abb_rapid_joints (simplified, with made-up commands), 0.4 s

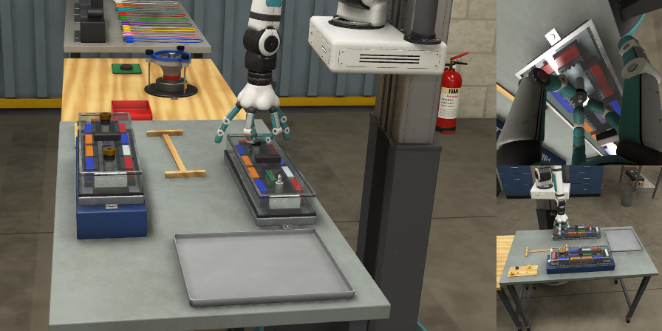R joints -31 33 141 1 6 -70, 325 163 929, 0 0 -100, -17 98 0, 27, tips 0 -22 132, 89 -29 145, 12 17 132, -13 17 132, -89 -29 145. Torso joints 836. Base. Camera 567 2098 1583, -11 -93 -35, -99 10 5
MoveAbsJ [-31.4,32.9,140.6,1.1,6.4,-69.8], v10, fine, tool0;
g_MoveTo 26.5;
Set_thumb [0.0,-21.7,132.2];
Set_index [88.7,-28.9,145.5];
Set_middle [12.2,16.8,131.9];
Set_ring [-12.9,17.0,132.2];
Set_little [-89.0,-29.1,145.0];
Set_torso [835.8];
Set_base [0.0,0.0,0.0];

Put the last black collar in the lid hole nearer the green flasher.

MoveAbsJ [-20.2,28.7,136.7,-0.8,14.3,-71.4], v200, fine, tool0;
g_MoveTo 35.4;
Set_thumb [0.0,-25.4,132.2];
Set_index [106.6,-34.5,134.6];
Set_middle [15.1,20.6,132.0];
Set_ring [-14.8,20.3,132.2];
Set_little [-106.3,-34.6,134.1];
Set_base [-0.2,-0.1,0.0];
